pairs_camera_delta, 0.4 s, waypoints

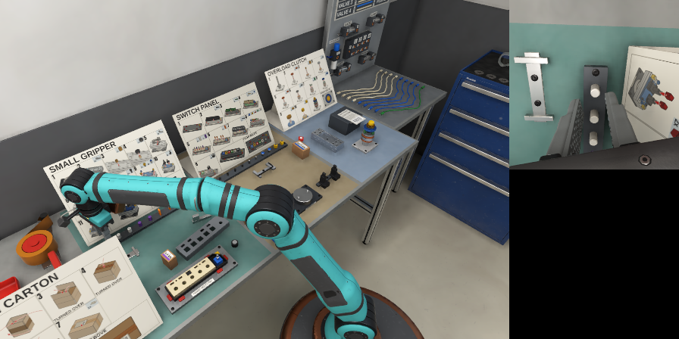R -501 214 1115, -1 75 67, -83 -37 41, 26. Base. Camera 975, 0 -74 -67

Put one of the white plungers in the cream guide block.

position x=+0 y=+26 z=+24 rotation rx=+0.4 ry=+0.3 rz=-0.3
